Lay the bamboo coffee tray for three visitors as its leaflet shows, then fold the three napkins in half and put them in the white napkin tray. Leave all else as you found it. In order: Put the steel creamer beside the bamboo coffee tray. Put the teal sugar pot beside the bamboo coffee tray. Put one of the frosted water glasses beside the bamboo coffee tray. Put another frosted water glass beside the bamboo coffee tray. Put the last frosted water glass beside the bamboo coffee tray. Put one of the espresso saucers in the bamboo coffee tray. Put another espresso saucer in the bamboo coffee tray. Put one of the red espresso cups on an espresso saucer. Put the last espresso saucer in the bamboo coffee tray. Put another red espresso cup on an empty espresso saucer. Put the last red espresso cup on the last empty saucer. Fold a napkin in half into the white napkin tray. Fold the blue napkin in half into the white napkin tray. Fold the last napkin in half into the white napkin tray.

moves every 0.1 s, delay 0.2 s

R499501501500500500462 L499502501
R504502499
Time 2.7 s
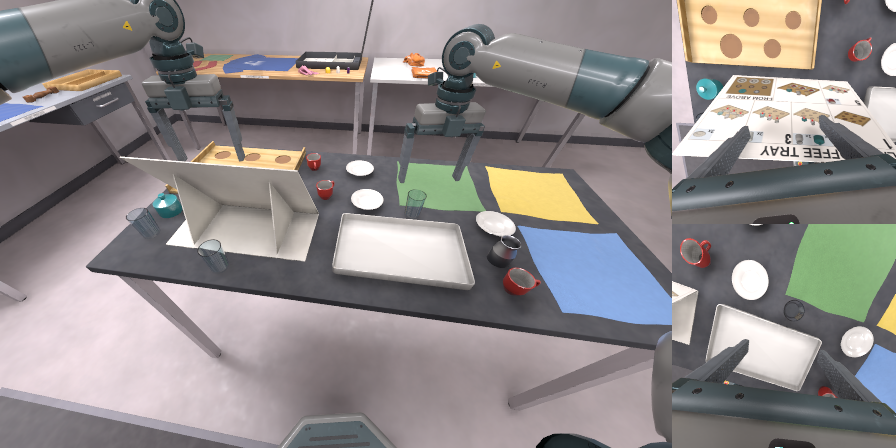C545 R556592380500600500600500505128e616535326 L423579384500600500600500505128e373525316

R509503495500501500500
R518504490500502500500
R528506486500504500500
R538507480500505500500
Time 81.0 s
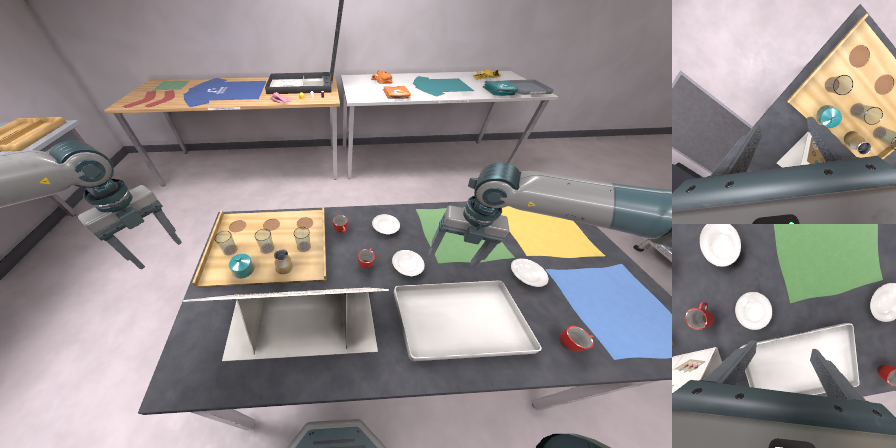C546 R581644351501600506595501468100e644562291 L383630348500600500560500580086e338546271

R561502453499511500500
R561501453499512500500
R560502452498511500500
R560501452498511500500
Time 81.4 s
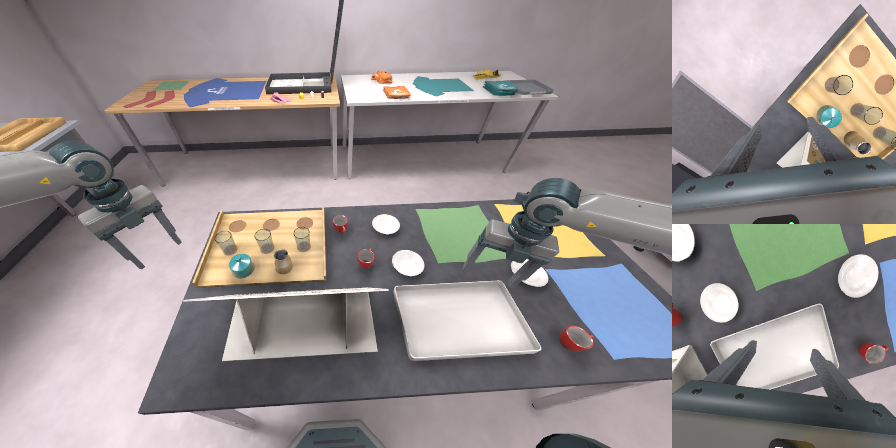C546 R600644337501600504590501457100e655560270 L383630348500600500560500580086e338546272

R560502453498511501500
R560502453499511501500
R557501455499511500500
R553501458499510500500e502492456
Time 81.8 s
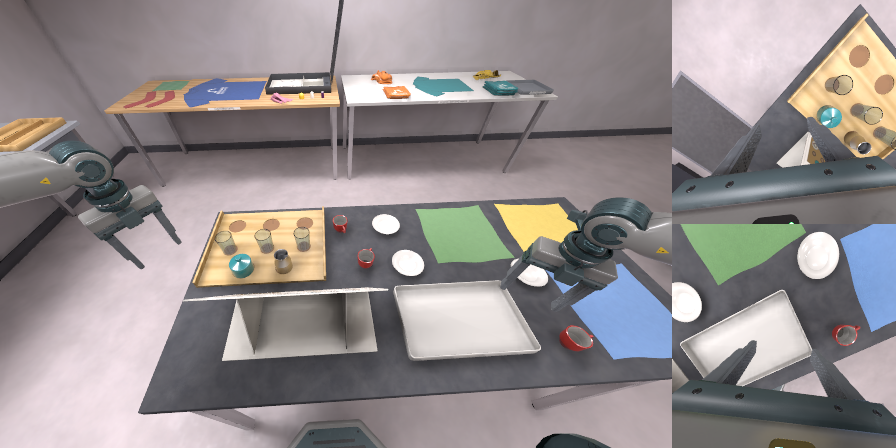C546 R620645323501600502584501446100e661556248 L383630348500600500560500580086e338546272

R545501464499509500500e501496467
R538501469499507500500e499498477
R529501476499506500500e500501486
R521501482e499500495
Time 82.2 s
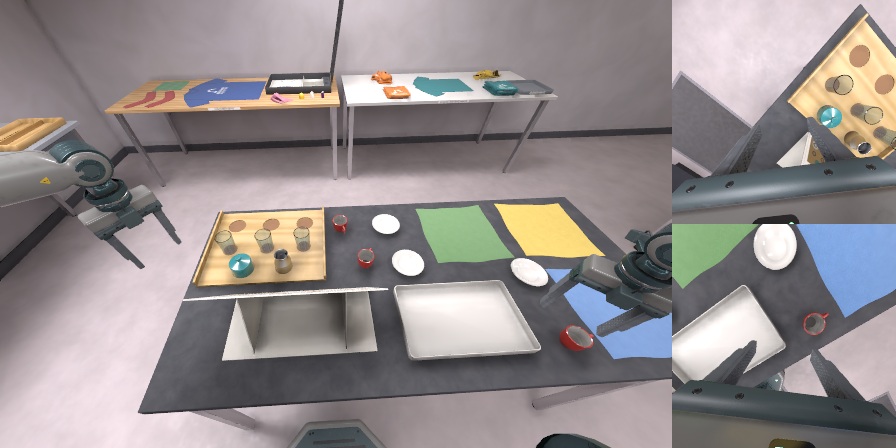C546 R637645310500600501578501437100e662552229 L382629349500600500560500580086e337546272

R512500488
hold
R501500497
hold
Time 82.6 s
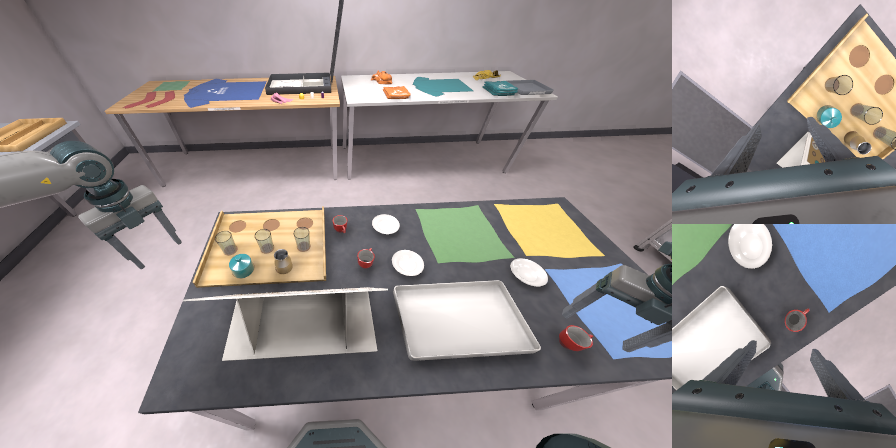C546 R645646304500600501575500433100e661551221 L382630349500600500560500580086e337546272

hold
hold
hold
B506496502
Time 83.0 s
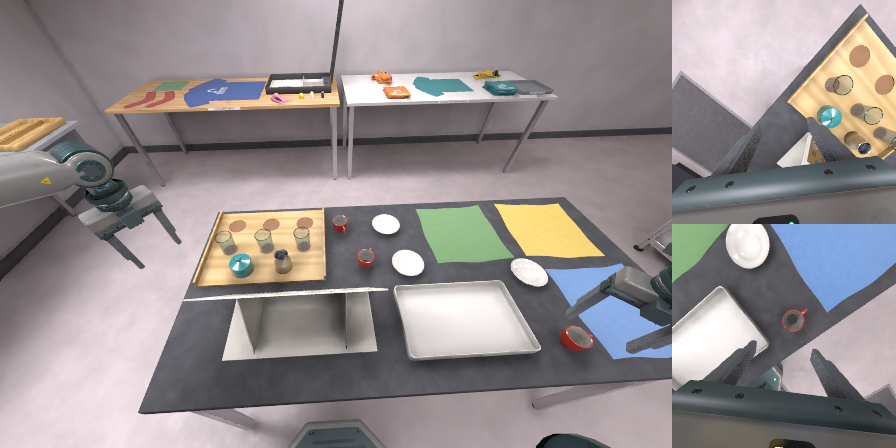C546 R646646304500600500575500433100e661551220 L382630349500600500560500580086e338546272

B517490504
B530483508
B541478510
B549473513
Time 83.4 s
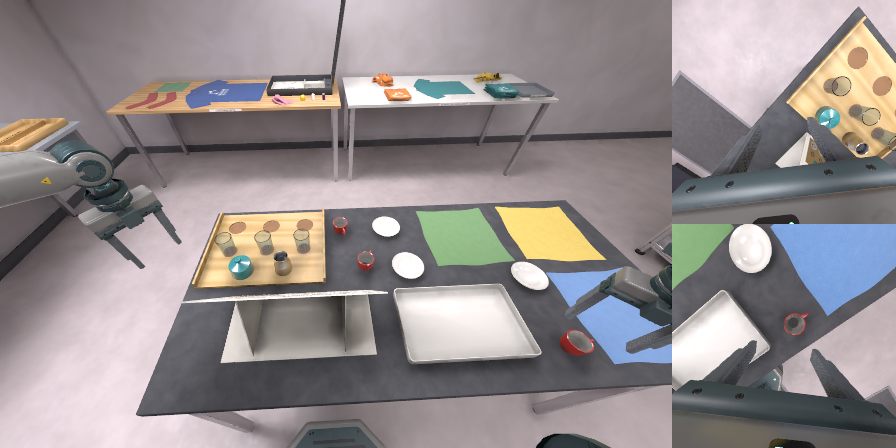C546 R646645305500600501574500433100e661551221 L383629350500600501560499580086e338546273

B554470514
B555470515
B553472514
B547474512
